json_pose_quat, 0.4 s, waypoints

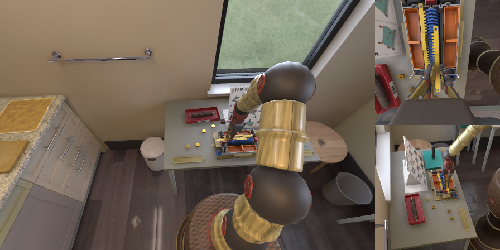R 491 -233 113, 1 0 -100, -98 20 -1, 11. Base. Camera 49 169 951, 58 -16 -80, -27 -96 0
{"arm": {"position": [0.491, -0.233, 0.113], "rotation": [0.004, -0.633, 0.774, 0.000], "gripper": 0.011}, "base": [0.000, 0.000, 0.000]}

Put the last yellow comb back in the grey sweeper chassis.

{"arm": {"position": [0.463, -0.291, 0.103], "rotation": [-0.001, -0.633, 0.774, -0.002], "gripper": 0.007}}
